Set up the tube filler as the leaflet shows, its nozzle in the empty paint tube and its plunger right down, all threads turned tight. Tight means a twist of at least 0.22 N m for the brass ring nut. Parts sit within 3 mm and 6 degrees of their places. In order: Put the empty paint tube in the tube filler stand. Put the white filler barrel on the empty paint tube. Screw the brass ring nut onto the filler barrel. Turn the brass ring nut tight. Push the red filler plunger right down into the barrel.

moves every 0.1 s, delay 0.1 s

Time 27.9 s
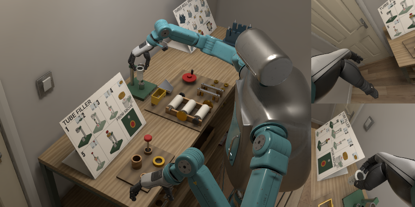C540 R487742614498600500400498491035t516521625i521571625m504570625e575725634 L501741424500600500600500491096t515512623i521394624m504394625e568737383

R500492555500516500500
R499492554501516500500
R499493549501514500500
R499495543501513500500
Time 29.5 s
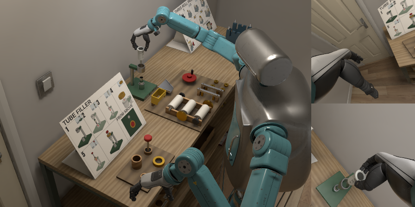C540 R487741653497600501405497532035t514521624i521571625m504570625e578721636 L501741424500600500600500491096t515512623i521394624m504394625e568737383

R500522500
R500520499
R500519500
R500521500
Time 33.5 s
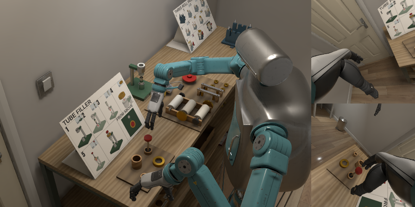C540 R506770542500600500454500411075t515502625i521591626m504591625e560743616 L501741424500600500600500491096t515512623i521394624m504394625e568737383

R508524453
R508525455
R506528465
R504531476
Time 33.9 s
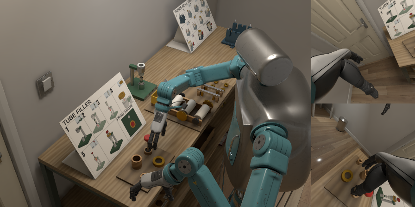C540 R509781522500600500454500411075t515502625i521592626m504591625e555751604 L501741424500600500600500491096t515512623i521394624m504394625e568737383

R503529487
R501524494
R500515499500499500500
R500507500
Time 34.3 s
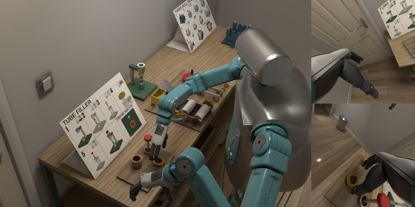C540 R509792517500600500454500411075t515502625i521592626m504591625e557756599 L501741424500600500600500491096t515512623i521394624m504394625e568737383

hold
hold
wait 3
R500509500t500503500i500496500m500497500
R500518500
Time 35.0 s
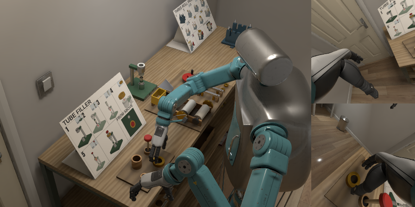C540 R509793517500600500454500411075t515502625i521592626m504591625e557757599 L501741424500600500600500491096t515512623i521394624m504394625e568737383

R500521500t500503500
R500520500
R499516500t500506500i500497500m500497500
R500512500t500499500i500501500m500499500
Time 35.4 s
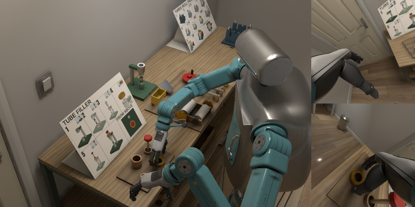C540 R509801517500600500454500411068t515505625i521588626m504588625e559760598 L501741424500600500600500491096t515512623i521394624m504394625e568737383

R500507500t500503500i500498500m500498500
Rt500499500i500501500m500501500
hold
hold
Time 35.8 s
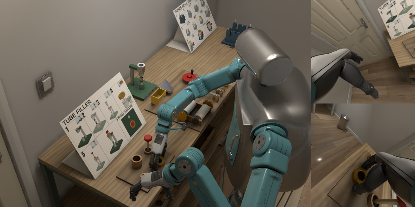C540 R509804517500600500454500411065t515507625i521587626m504587625e560761597 L501741424500600500600500491096t515512623i521394624m504394625e568737383

Rt500503500i500496500m500495500
Ri500496500
Ri500496500m500495500
Rt500503500i500496500m500495500
Ri500496500m500495500
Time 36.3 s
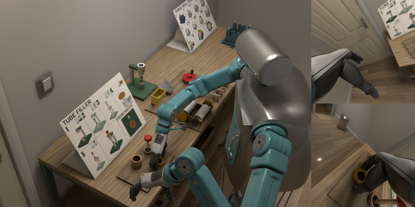C540 R509804517500600500454500411059t515509625i521583626m504583625e560761597 L501741424500600500600500491096t515512623i521394624m504394625e568737383

Rt500503500i500496500m500495500
Rt500503500i500495500m500495500
Rt500504500i500495500m500501500
Rt500499500i500498500m500501500
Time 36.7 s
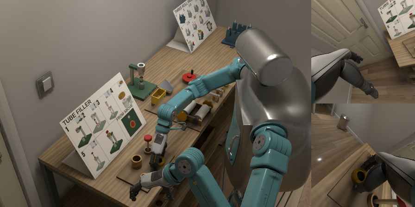C540 R509804517500600500454500411051t515512625i521579626m504577626e560761597 L501741424500600500600500491096t515512623i521394624m504394625e568737383

Rt500506499i500496499m500497499
Rt501514498i500491498m500494498
Rt501520497i500488498m500492498
R500493500m500494499
R500482500t501519497i499487498m500492499
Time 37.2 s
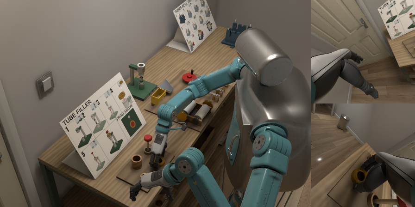C540 R509804517500600500454500411048t515513624i521577625m504576625e560761597 L501741424500600500600500491096t515512623i521394624m504394625e568737383

R502470506
R505461515
R508458527
R512462536
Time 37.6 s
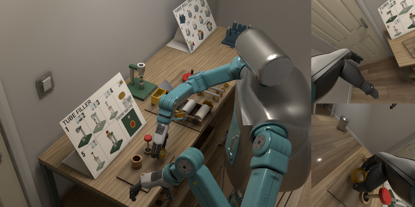C540 R511790521500600500454500411048t515513624i521576625m504576625e559757601 L501741424500600500600500491096t515512623i521394624m504394625e568737383

R513465542
R514466544e516475539
R514465544
R514465544
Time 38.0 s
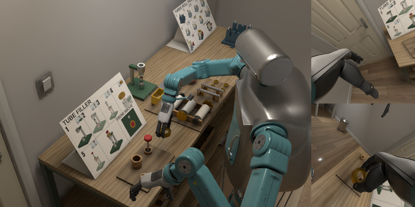C540 R517775539499600500454500411048t515513624i521576625m504575625e564748616 L501741424500600500600500491096t515512623i521394624m504394625e568737383

R514466544
R513466545500501499500
R512467546
R510468547500502499500
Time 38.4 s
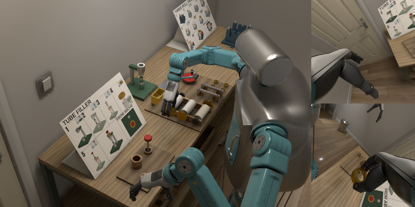C540 R523761558500600500454500411048t515513624i521576625m504575625e575737630 L501741424500600500600500491096t515512623i521394624m504394625e568737383

R507470548500503500500
R504472550500504500500
R500476552500506499500
R495480554500508499500
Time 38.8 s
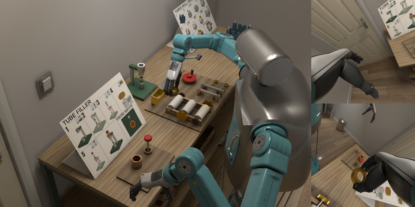C540 R526748578499600500449499414048t515513624i521576625m504575625e589724639 L501741424500600500600500491096t515512623i521394624m504394625e568737383

R491484554501510500500
R486488554501511500500
R481494553501513500500
R477501552500515500500
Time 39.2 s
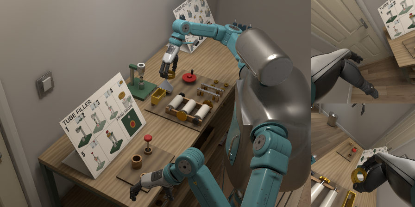C540 R521742602500600500437500422048t515513624i521576625m504575625e598716642 L502741424500600500600500491096t515512623i521394624m504394625e568737383

R473506549500516500500
R470510547501517500500
R467512545501517500500
R466514544501517500500
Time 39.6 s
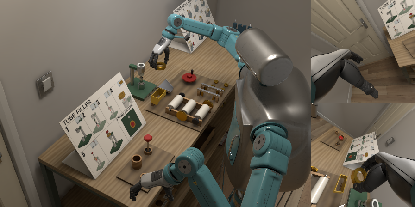C540 R510745623500600499421500439048t515513624i521576625m504575625e596718642 L501741424500600500600500491096t515512623i521394624m504394625e568737383

R465515543501518500500
R465515542501518500500
R467514540501517500500
R470514536502515500500
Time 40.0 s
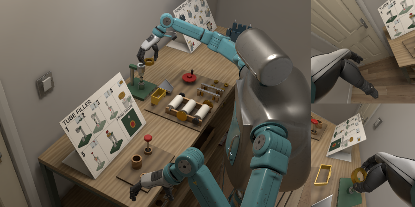C540 R496751641501600499408500461048t515513624i521576625m504575625e584723638 L501741424500600500600500491096t515512623i521394624m504394625e568737383

R477514528502513501500
R484515518501511501500
R491513510501508500500
R496508503501504500500
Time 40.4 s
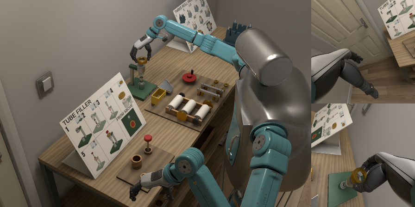C540 R488758652500600499402500478048t515513624i521576625m504575625e574725634 L501741424500600500600500491096t515512623i521394624m504394625e568737383

R498503500
R499501499501501501500t500519497m501493498
hold
hold
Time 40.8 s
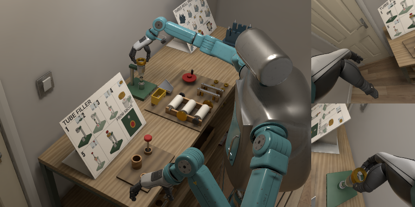C540 R487759652500600500402500481048t515513624i521576625m504576625e574725633 L501741424500600500600500491096t515512623i521394624m504394625e568737383

R500499500
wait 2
R500503501
R500507501
R500509501
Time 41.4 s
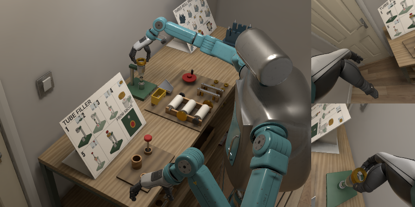C540 R487760653500600500402500481048t515513624i521576625m504576625e574726633 L501741424500600500600500491096t515512623i521394624m504394625e568737383

R499508500
R500507500
R500505500e501499501
R500503500e501497502
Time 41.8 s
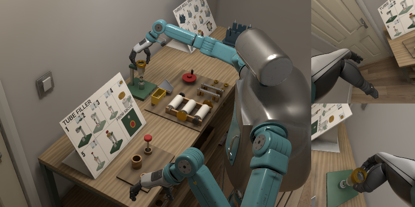C540 R487763653500600500402500481048t515513624i521576625m504576625e574727633 L501741424500600500600500491096t515512623i521394624m504394625e568737383

Re500499501
hold
hold
R500499501500511500500
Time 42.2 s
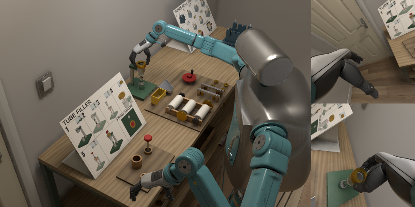C540 R487764653500600500402500481048t515513624i521576625m504575625e575727634 L501741424500600500600500491096t515512623i521394624m504394625e568737383

R500499501500523500500
R500499501500535500500
R501499501500544500500
R501499501500549500500
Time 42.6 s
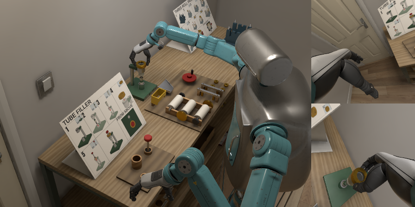C540 R487764653500600500401500511048t515513624i521576625m504575625e579727635 L501741424500600500600500491096t515512623i521394624m504394625e568737383

R501499501500551500500
R501499501500551500500
R501499501500551500500
R501499501500551500500
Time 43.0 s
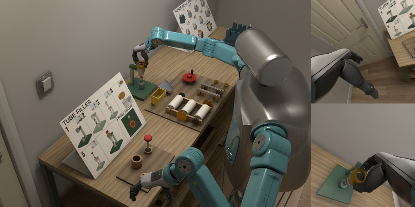C540 R487764653500600500433500574048t515513624i521576625m505576625e576729633 L501741424500600500600500491096t515512623i521394624m504394625e568737383

R501499501500549500500t502520497e463497475
R501498500501532500500
R501498500501513500500
hold
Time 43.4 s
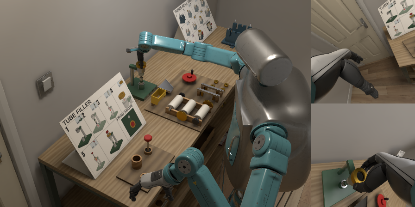C540 R487764654500600500492500600048t515513624i521576625m505576625e562729625 L501741424500600500600500491096t515512623i521394624m504394625e568737383

hold
R499499501500499500500t501516498i500490498m500494498
R497499502t500506500i500496500m500498500
R493499505500498500500t500499500i500501500m500501500
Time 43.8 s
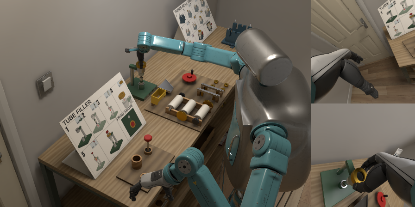C540 R487764654500600500494500600048t516513624i521576625m504575625e561729624 L501741424500600500600500491096t515512623i521394624m504394625e568737383

R488499508500496500500i500502500m500502500
R486500512500495500500t501501500i500504500m500503500
R486500516500493500500t501502500i500504500m500503500
R489500522500491500500t500502500i500506500m500506500
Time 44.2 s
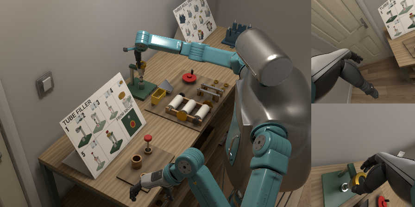C540 R483764656500600500489500599057t516505624i521577625m504577625e558727622 L501741424500600500600500491096t515512623i521394624m504394625e568737383

R494501526501490501500t498503500i500507500m500507500
R504501525501490501500t494506500i500505500m500506500
R515501521500489500500t490507500
R523502511500488499500t489506500
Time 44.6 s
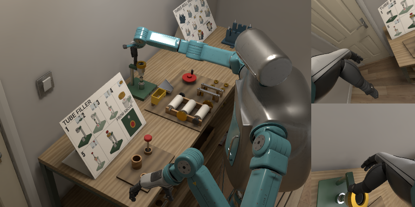C540 R479764664499600500477500597066t527504624i521585625m504584625e556724621 L501741424500600500600500491096t515512623i521394624m504394625e568737383

R527503501500488499500t484499501
R520503485500487499500t483489500
R509503473500487499500t486484500
R496502470499488500500t493485499
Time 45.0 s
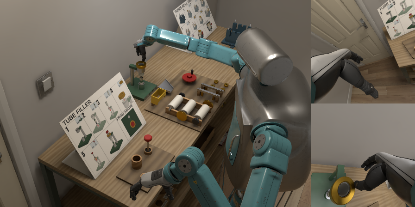C540 R489763667500600501463499593052t513518624i521585625m504585625e569727630 L502740424500600500600500491096t515512623i521394624m504394625e568737383

R486502474499489500500t500487500
R477502482499489500500
R472501491500489500500t507498501
R473501503500489500500t510503501
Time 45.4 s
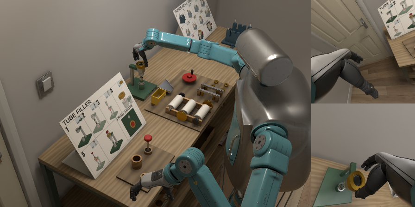C540 R484764657500600500448500585071t502499622i521585625m504585625e569729630 L502740424500600500600500491096t515512623i521394624m504394625e568737383

R478501516500489500500t511509502
R490502524500489500500t504513501
R502502526501489501500t497514500
R515502521501489500500t493512500
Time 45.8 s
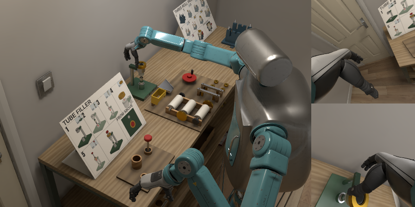C540 R475764659500600499435501576071t525499624i521585625m504585625e561726625 L501741423500600500600500491096t515512623i521394624m504394625e568737383

R524503514501489500500t488506500
R527504501500488499500t485494501
R523504486500487499500t484485501e532502519
R512502473500487500500t489479501
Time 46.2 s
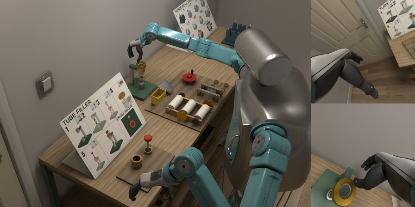C540 R482764666500600500426500567044t518526622i521585625m504585625e570727631 L501741424500600500600500491096t515512623i521394624m504394625e568737383

R500502468499488500500t496480500
R488502471499489500500t503486500
R479502478499489500500t507494501
R474501489499489500500t509499501
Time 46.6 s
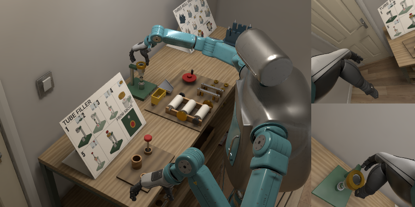C540 R484764655500600501416500553070t504500623i521585625m504585625e576728634 L502741424500600500600500491096t515512623i521394624m504394625e568737383

R472501501499489500500t509506501
R475502514500489501500t504511501
R484502524501489501500t496513501
R499501532501489500500t492511501
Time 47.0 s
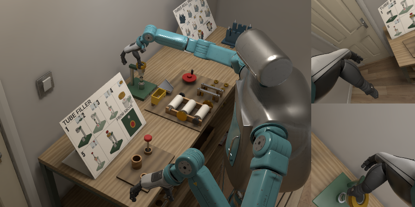C540 R473764653500600499408501540073t525498624i521585625m504585625e564727627 L501741423500600500600500491096t515512623i521394624m504394625e568737383

R513502535501489500500t488507500
R527503521501489500500t488497500
R535501503501489501500t490494499
R533500488500490501500t497497500
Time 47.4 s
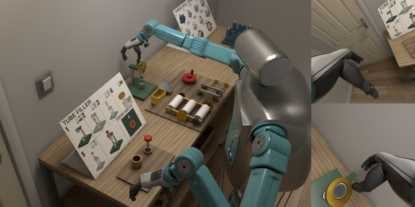C540 R477765665501600500404501526059t517511624i521585625m504585625e563724627 L501741424500600500600500491096t515512623i521394624m504394625e568737383

R525500477500491500500t501498500
R514501475499493500500
R505501479499495500500
R500500486499497500500
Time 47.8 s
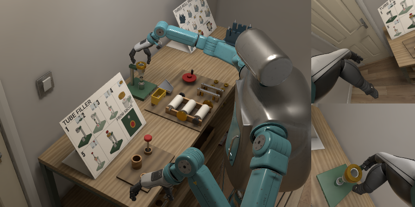C540 R487765657500600501401500514062t514508624i521585625m504585625e579728635 L501741424500600500600500491096t515512623i521394624m504394625e568737383

R499500492499498499500
R500500496
R500500498500499500500
hold
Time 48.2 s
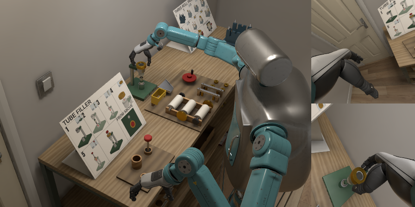C540 R487765653500600500401500511062t515508624i521585625m504585625e580728635 L501741424500600500600500491096t515512623i521394624m504394625e568737383

hold
Rt500505500i500496500m500496500
Rt500506500i500495500m500495500
Ri500495500m500495500
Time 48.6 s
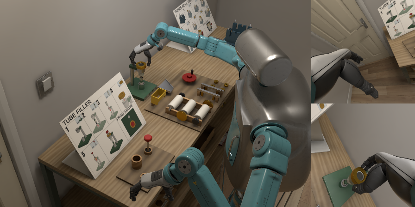C540 R487765653500600500401500510058t515510624i521583625m504583625e580728635 L501741424500600500600500491096t515512623i521394624m504394625e568737383

Rt500505500i500495500m500495500
Rt500504500i500495500m500495500
Rt500499500i499500500m500499500
Rt500505500i500497500m500499500
Rt501513499i500492499m500497499
Rt501519497i500488498m500494498
hold
R500501500500504500500t501519497i499487498m500493499
